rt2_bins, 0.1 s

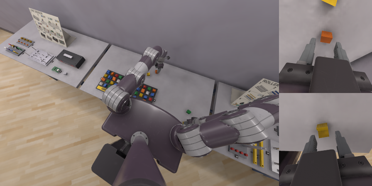R 218 -320 61, 1 0 -100, 30 -95 0, 48. L 600 131 62, 1 0 -100, 75 66 0, 48. Base. Camera -7 24 887, 32 17 -93, 47 -88 0

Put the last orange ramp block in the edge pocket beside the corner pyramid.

0 128 128 128 128 128 128 123 128 128 128 128 128 128 124 128 128 128
